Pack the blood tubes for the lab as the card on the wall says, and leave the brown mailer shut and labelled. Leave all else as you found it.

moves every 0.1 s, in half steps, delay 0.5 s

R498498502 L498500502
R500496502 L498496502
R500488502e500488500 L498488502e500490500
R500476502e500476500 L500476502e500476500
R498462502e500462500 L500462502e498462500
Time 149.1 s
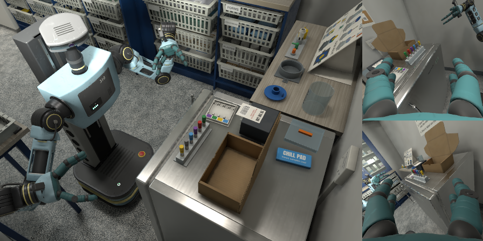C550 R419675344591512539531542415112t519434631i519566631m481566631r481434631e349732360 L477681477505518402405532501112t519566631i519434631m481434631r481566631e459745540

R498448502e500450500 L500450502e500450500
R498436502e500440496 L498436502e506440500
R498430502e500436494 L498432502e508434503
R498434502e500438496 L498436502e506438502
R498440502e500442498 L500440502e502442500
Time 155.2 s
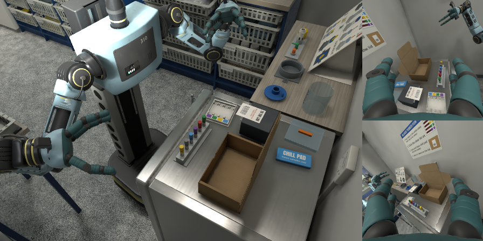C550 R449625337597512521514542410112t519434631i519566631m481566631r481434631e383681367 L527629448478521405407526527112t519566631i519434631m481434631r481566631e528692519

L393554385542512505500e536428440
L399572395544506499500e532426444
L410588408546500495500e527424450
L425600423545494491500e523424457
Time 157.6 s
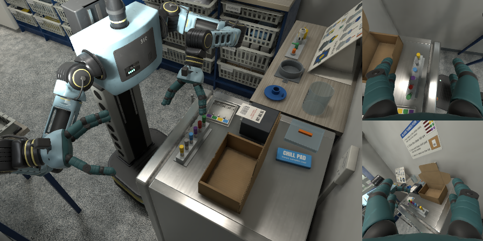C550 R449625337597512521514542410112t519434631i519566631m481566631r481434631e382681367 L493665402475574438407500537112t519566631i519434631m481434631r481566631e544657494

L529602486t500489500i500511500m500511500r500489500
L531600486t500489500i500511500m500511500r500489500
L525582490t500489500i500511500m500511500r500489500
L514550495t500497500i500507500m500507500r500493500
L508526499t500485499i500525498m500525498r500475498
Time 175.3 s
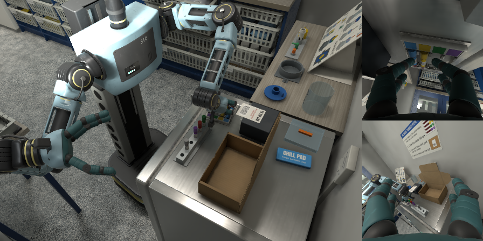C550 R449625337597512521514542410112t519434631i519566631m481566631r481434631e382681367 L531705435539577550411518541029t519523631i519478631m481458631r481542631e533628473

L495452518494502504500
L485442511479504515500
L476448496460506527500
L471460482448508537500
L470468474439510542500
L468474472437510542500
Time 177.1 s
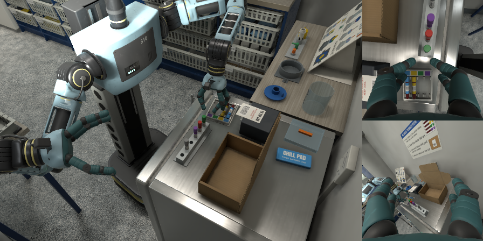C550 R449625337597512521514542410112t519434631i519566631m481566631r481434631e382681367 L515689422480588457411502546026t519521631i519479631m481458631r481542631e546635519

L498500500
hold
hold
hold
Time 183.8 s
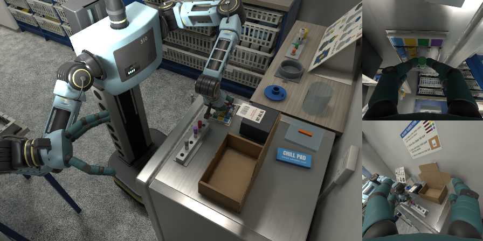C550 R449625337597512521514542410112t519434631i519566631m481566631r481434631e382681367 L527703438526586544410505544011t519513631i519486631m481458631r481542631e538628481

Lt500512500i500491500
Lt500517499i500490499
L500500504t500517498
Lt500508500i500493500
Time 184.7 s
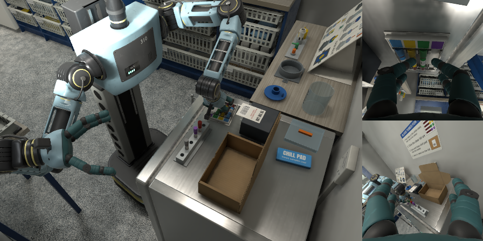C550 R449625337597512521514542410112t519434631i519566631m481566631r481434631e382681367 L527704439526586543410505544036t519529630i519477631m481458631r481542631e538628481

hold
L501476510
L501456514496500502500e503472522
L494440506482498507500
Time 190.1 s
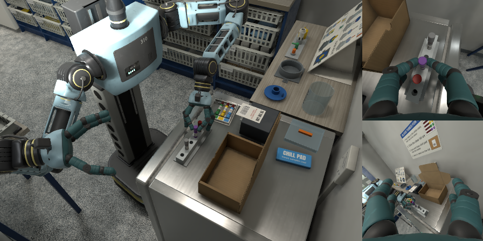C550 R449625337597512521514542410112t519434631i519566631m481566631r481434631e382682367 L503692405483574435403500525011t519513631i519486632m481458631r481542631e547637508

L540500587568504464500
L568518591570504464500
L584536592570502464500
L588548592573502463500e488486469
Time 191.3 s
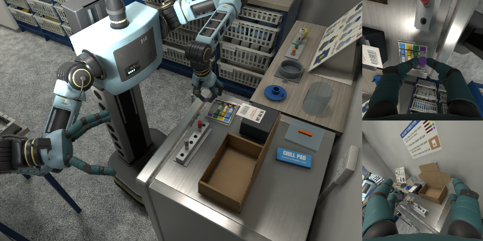C550 R449625337597512521514542410112t519434631i519566631m481566631r481434631e382681367 L518689439522596517408514536011t519513631i519486632m481458631r481542631e540618495

hold
hold
L498516494504500496500
L497534486506500496500
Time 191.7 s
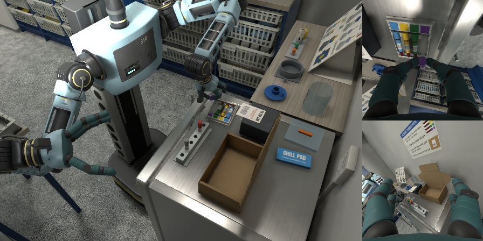C550 R449625337597512521514542410112t519434631i519566631m481566631r481434631e382681367 L521694445530590532410516539011t519513631i519486632m481458631r481542631e539619491

L497546482506500496500
L499548482504500496500
L501544486
L501538492
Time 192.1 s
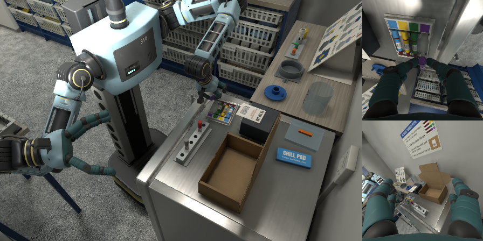C550 R449625337597512521514542410112t519434631i519566631m481566631r481434631e382681367 L521694445530589533410516539011t519513631i519486632m481458631r481542631e539619490

L502526500
L503514508
L505506508
hold
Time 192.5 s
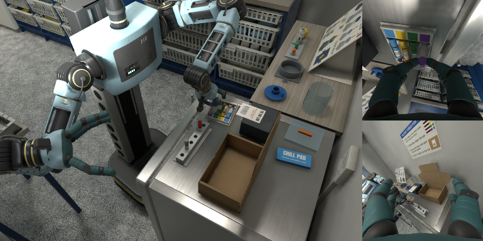C550 R449625337597512521514542410112t519434631i519566631m481566631r481434631e382681367 L521703442532587536410517540011t519513631i519486632m481458631r481542631e538623484

L502500504
hold
hold
Lt500513500i500490500
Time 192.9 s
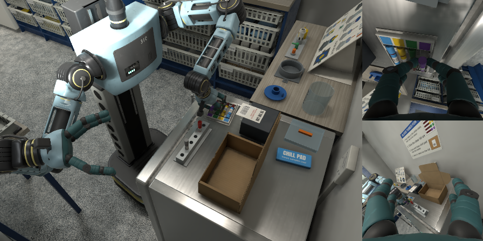C550 R449625337597512521514542410112t519434631i519566631m481566631r481434631e382681367 L521705442533587536410517540011t519513631i519486632m481458631r481542631e538625483

Lt500516499i500491499
Lt500515497i500492498
Lt500507499i500493500
Lt500497500i500498500
Lt500494502i500500501
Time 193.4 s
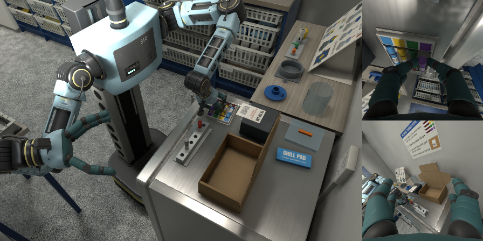C550 R449625337597512521514542410112t519434631i519566631m481566631r481434631e382681367 L522705442533587536410517540011t519513631i519486631m481458631r481542631e538625483

Lt500494501
Lt500496501i500502500
Li500501500
hold
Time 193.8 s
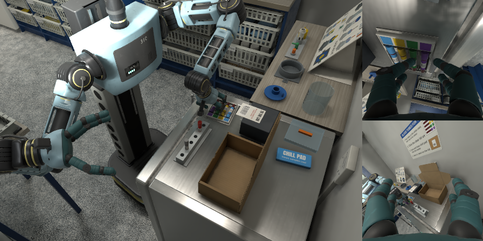C550 R449625337597512521514542410112t519434631i519566631m481566631r481434631e382681367 L522705442532587536410517540035t519528629i519477630m481458631r481542631e538625483

hold
hold
R502498506
R513498513500498506500
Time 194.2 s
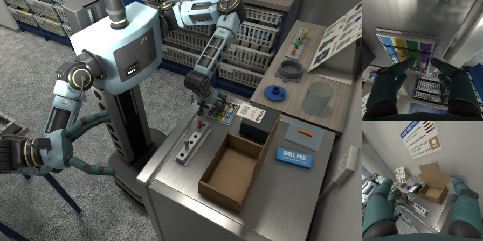C550 R449625337597512521514542410112t519434631i519566631m481566631r481434631e382681367 L522705442532587536410517540027t519521631i519478631m481458631r481542631e538625483

R536500528497496516500e509486487
R561504548496494528500e516474477
R584512568493494540500e522462469
R597520584489496549500e522450465
R600534597484502559500e522438463
R592548600480510563500e522428463
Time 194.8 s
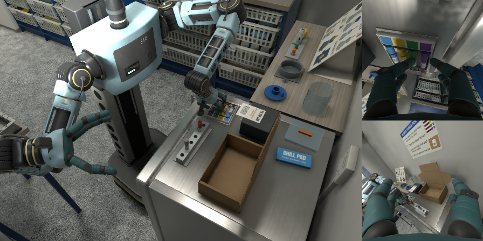C550 R452625339596516522513542410112t519434631i519566631m481566631r481434631e383681366 L522705442533587536410517540027t519521631i519478631m481458631r481542631e538625483

R576564593476518565500
R557574580474526562500
R536580564470532556500e501424478
R517580547471534548500e497430484
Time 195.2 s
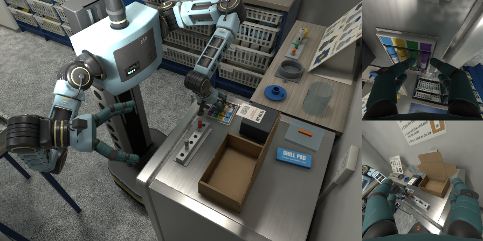C550 R465628350589539523506540408112t519434631i519566631m481566631r481434631e386673361 L522705442533587536410517540027t519521631i519478631m481458631r481542631e538625483

R502574532471534538500e489436491
R491564517476532531500e488452493
R487550509481528521500e488462497
R486536505487520515500e490476497
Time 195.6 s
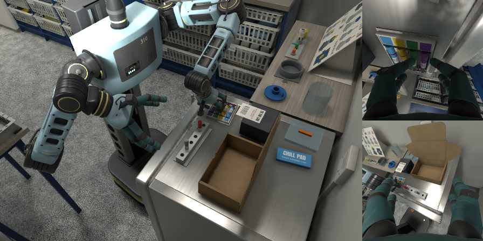C550 R476642364569572501479521404112t519434631i519566631m481566631r481434631e389661356 L522705442533587536410517540027t519521631i519478631m481458631r481542631e538625483

R490520503491512507500e494484500 Le500498500
Re496494500
hold
R500500504
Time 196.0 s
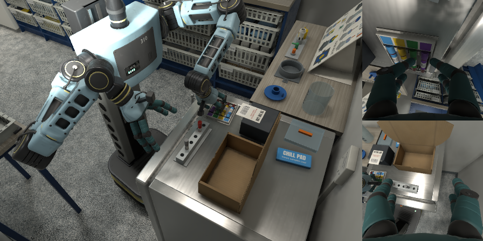C550 R475652367556581481462505407112t519434631i519566631m481566631r481434631e387652355 L522705442533587536410517540027t519521631i519478631m481458631r481542631e538625483

hold
hold
hold
hold
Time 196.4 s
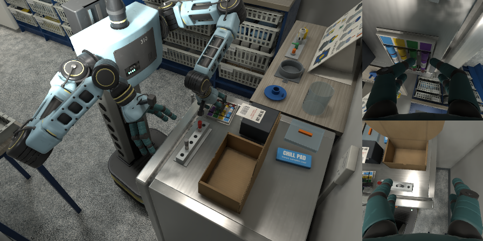C550 R474655366552582475457500410112t519434631i519566631m481566631r481434631e386650355 L522705442532587536410517540027t519521631i519478631m481458631r481542631e538625483

R500498506
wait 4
L499478510500498500500t500499500i500502500m500511500r500489500
L505456520498494500500m500512500r500488500
L536438534492474497500i500501500m500512500r500488500e514464561
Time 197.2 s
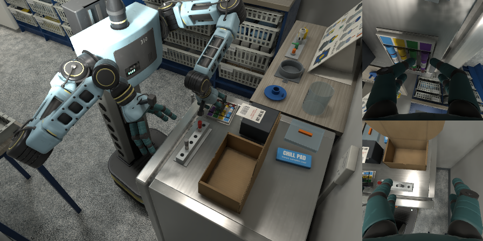C550 R474655367552582476457500410112t519434631i519566631m481566631r481434631e386650355 L522705442532587536410517540027t519521631i519478631m481458631r481542631e538625483

L571432547486450495500m500512500r500488500
L607436555480428495500m500512500r500488500
R500498504 L626440558476414492500t500494498i500509497m500509498r500491498
L636444561474406492500t500500499i500500501m500504500r500496500
L638446561475404490500t500501500i500499500m500503500r500497500
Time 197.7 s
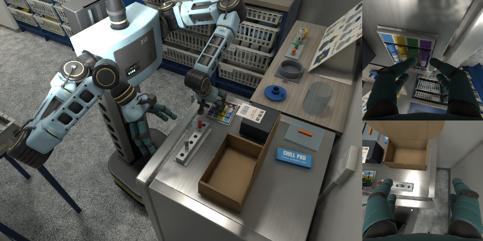C550 R474655367552582476457500409112t519434631i519566631m481566631r481434631e386650355 L522701444532588536409517538025t519520631i519480631m481467631r481533631e539622487

L636448561475406490500i500496501
L630450559477410490500e499508580
L611458551481424491500e496504560
L586466540484440493500e495502540
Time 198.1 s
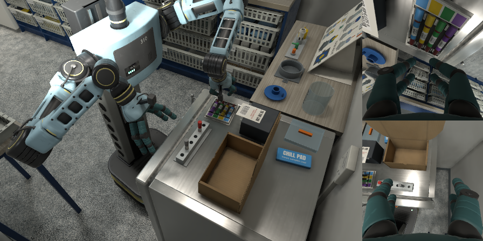C550 R474654367552582476458500409112t519434631i519566631m481566631r481434631e386650355 L538691452520591536402522499019t519518630i519483630m481478631r481522631e542620506

L550480525490464495500e497500520
Le499502508
L508496505
L502498502500498498500
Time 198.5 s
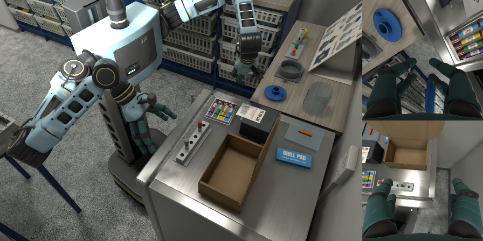C550 R474654367552582476458500409112t519434631i519566631m481566631r481434631e386650355 L559683461507595530417522448024t519520631i519480631m481480631r481520631e543621521

hold
hold
B500500497
B499502489
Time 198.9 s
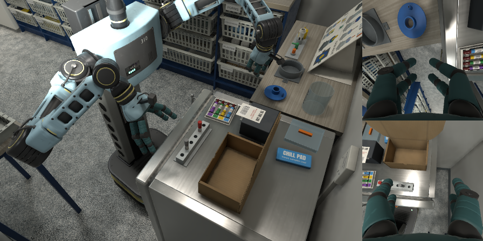C550 R474654367552582476457500409112t519434631i519566631m481566631r481434631e386650355 L568680465503597525431520431024t519520631i519480631m481480631r481520631e542622524

B497503477
B495505464
B494507452
L496498502 B493509442
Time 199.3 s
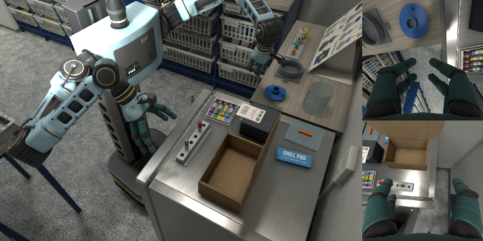C550 R474654367552582475457500410112t519434631i519566631m481566631r481434631e385650355 L568680465503597526431521431024t519520631i519480631m481480631r481520631e542622524

B492510434
B491511427
B491511422
B491512419
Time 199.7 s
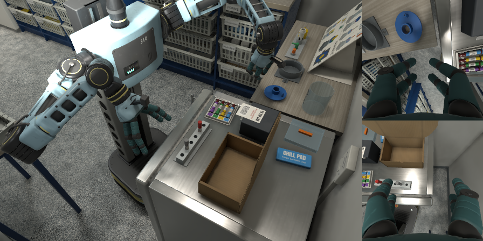C550 R465654366550582472451500413112t519434631i519566631m481566631r481434631e374650362 L567680457505597525426521436024t519520631i519480631m481480631r481520631e546622516

B491512418
B490512420
B491511424
B492510429
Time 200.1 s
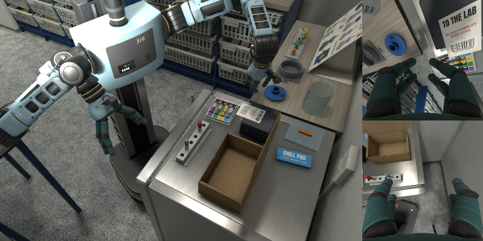C550 R443654366544582463435500424112t519434631i519566631m481566631r481434631e352650381 L560680436510597524415521451024t519520631i519480631m481480631r481520631e552622496

B493509436
B493508445
B494507456
B496505468
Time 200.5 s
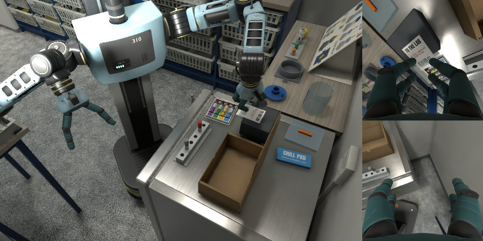C550 R418654371534582454419500441112t519434631i519566631m481566631r481434631e333650406 L547680412515597521406521472024t519520631i519480631m481480631r481520631e553622474

B498503481
hold
hold
hold
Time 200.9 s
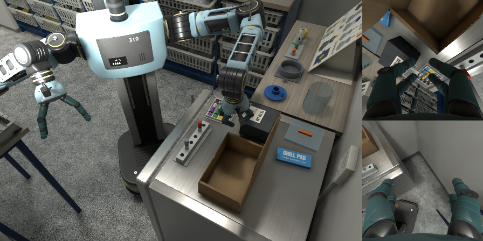C550 R399654379525582448410500456112t519434631i519566631m481566631r481434631e322650427 L534680397519597518403521489024t519520631i519480631m481480631r481520631e551622457

hold
L523494518494494500500
L552488531486488497500
L593486550478476499500
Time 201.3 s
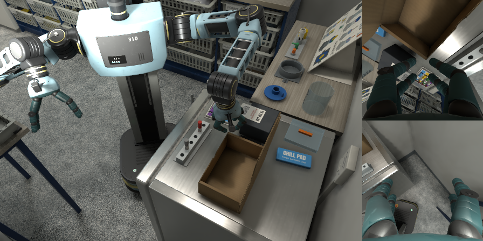C550 R395654382523582447408500461112t519434631i519566631m481566631r481434631e321650431 L531680393519597517402521494024t519520631i519480631m481480631r481520631e550622454

L622490562472466498500
L644500561472456502500
L657514552474448506500
L662528537477444509500
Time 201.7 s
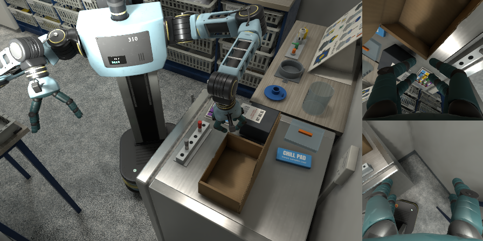C550 R395654382523582447408500460112t519434631i519566631m481566631r481434631e321650431 L532680394519597516403521492024t519520631i519480631m481480631r481520631e552622458

L665538523481440511500
L664546511487438513500
L662550499491438513500
L661552490495438514500
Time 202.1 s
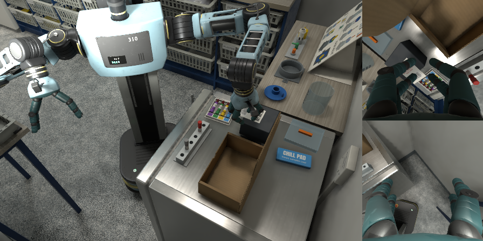C550 R395654382523582447408500460112t519434631i519566631m481566631r481434631e321650431 L554679404516599504407517467024t519520631i519480631m481480631r481520631e561632476

L653550482497442512500
L630542480499450510500
L599532482500462506500
L561518488
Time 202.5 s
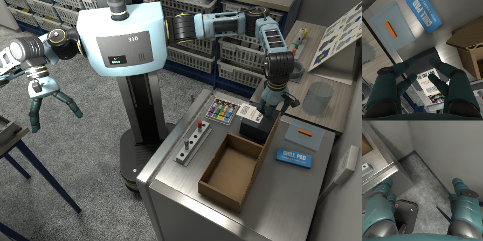C550 R395654382523582447408500460112t519434631i519566631m481566631r481434631e321650431 L577685406509600499420507441024t519520631i519480631m481480631r481520631e562638482

L530508494498488498500
hold
hold
hold
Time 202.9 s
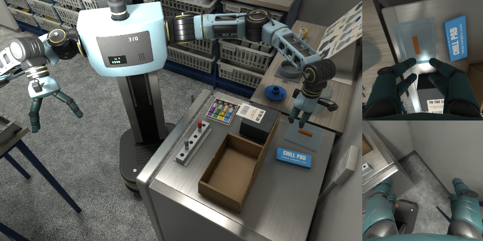C550 R395654382523582447408500460112t519434631i519566631m481566631r481434631e321650431 L600693404500600500441500419024t519520631i519480631m481480631r481520631e560636468

hold
hold
hold
L496496502
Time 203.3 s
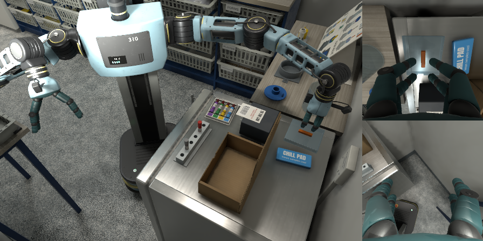C550 R395654382523582447408500460112t519434631i519566631m481566631r481434631e321650431 L606695403500600500448500415024t519520631i519480631m481480631r481520631e558637463

L494496500
hold
L494498502
L496498502
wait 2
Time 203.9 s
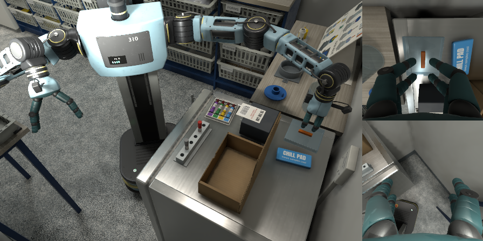C550 R395654382523582447408500460112t519434631i519566631m481566631r481434631e321650431 L606695403500600500448500415024t519520631i519480631m481480631r481520631e558637464

L498518502
L498538502
L498554504
L500556504
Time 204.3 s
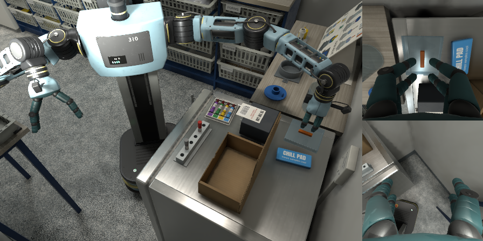C550 R395654382523582447408500460112t519434631i519566631m481566631r481434631e321650431 L606695403500600500448500415024t519520631i519480631m481480631r481520631e558637464

L500548504
L498538502
L498524502
hold
hold
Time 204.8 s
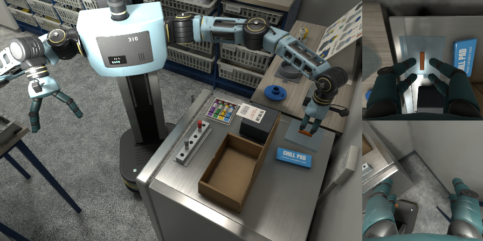C550 R395654382523582447408500460112t519434631i519566631m481566631r481434631e321650431 L606701403500600500448500415024t519520631i519480631m481480631r481520631e558639463

hold
hold
Lt500495500i500504500m500505500r500495500
hold
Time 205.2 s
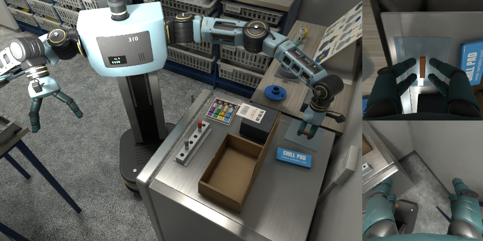C550 R395654382523582447408500460112t519434631i519566631m481566631r481434631e321650431 L606707403500600500448500415024t519520631i519480631m481480631r481520631e558641463

Li500504500
Lt500495500i500504500m500506500r500495500
Lt500495500i500504500r500495500
Li500504500m500506500r500495500
Lt500501500i500504500m500507499r500499500
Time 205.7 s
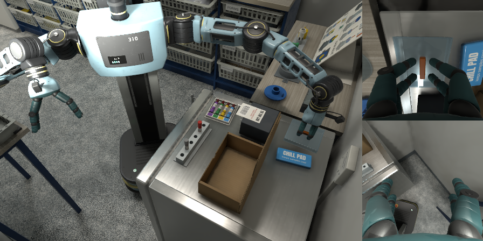C550 R395654382523582447408500460112t519434631i519566631m481566631r481434631e321650431 L606707403500600500448500415019t519517631i519482631m481482631r481518631e558641463

Li500504500m500507499
Li500499500m500507499r500501499
Li500499500m500506500
Lt500496499i500505498m500506498r500494498
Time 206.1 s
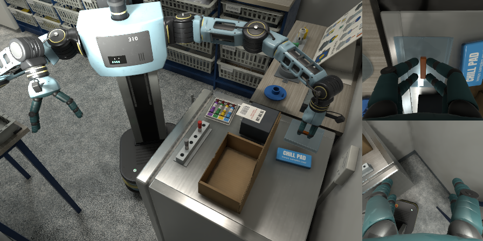C550 R395654382523582447408500460112t519434631i519566631m481566631r481434631e321650431 L606707403500600500448500415011t519513631i519486631m481483632r481513632e558641463

Lt500490496i500515494m500514493r500484494
Lt500484493i500523489m500522488r500476489
Lt500484493i500523488m500524487r500475488
L498496502t500485493r500476488
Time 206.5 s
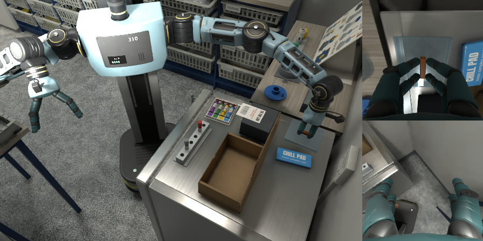C550 R395654382523582447408500460112t519434631i519566631m481566631r481434631e321650431 L606707403500600500448500415011t519515631i519487631m481488632r481514631e558641463

L498474502
L498446502
L496416502500500500500t500486494
L486398505500498502500
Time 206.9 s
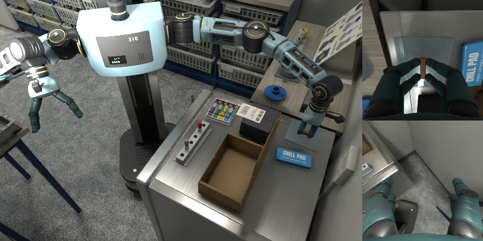C550 R395654382523582447408500460112t519434631i519566631m481566631r481434631e321650431 L606707403500600500448500415007t519512630i519490630m481490631r481512631e558641463

L451398517504486502500
L410406526506470502500
L374420534508458501500
L351432534508454501500
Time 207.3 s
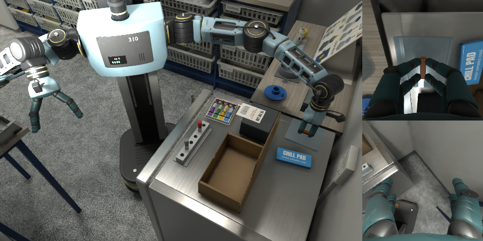C550 R395654382523582447408500460112t519434631i519566631m481566631r481434631e321650431 L606703403500600500448500415006t519512630i519490630m481490631r481512631e559639464

L340448530508454501500
L334460523508454503500
L331474517508456503500
L327484511508458503500
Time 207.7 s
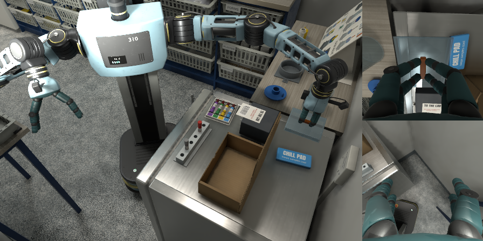C550 R395654382523582447408500460112t519434631i519566631m481566631r481434631e321650431 L598687405499600501456501410006t519512630i519490630m481490631r481512631e561635473

L325492505506462502500e497484488
L326498501504466502500e494476474
L326500497502470500500e489464459
L326500495500472500500e483460447
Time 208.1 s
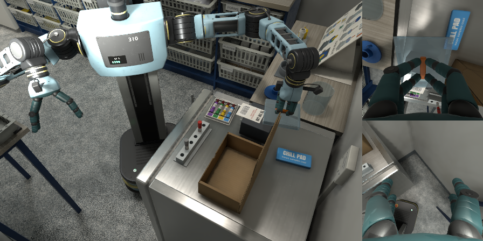C550 R395654382523582447408500460112t519434631i519566631m481566631r481434631e321650431 L573679409499600504480504402006t519512630i519490630m481490631r481512631e562637481

L324498493498476500500e478454436
L324496493498480502500e469448426
L324490493496484502500
L326484495496486502500
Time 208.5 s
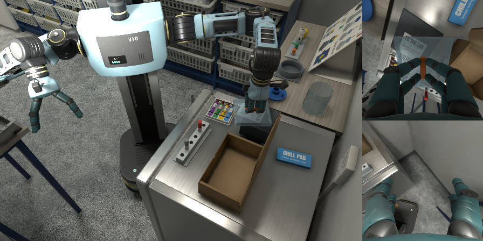C550 R395654382523582447408500460112t519434631i519566631m481566631r481434631e321650431 L545677409499600506500506400006t519512630i519490630m481490631r481512631e562634478

L330476495494490500500
L338470497494492502500e427438415
L362468499494496502500
L392472501
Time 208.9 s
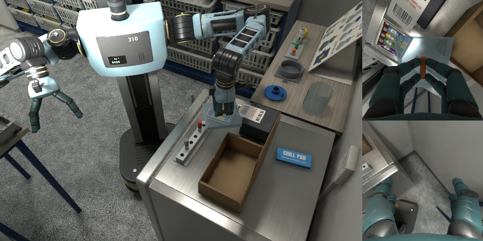C550 R395654382523582447408500460112t519434631i519566631m481566631r481434631e321650431 L518677406499600505513505401006t519512630i519490630m481490631r481512631e557626467

L434480504496498502500
L466490504
hold
L498500502500500502500
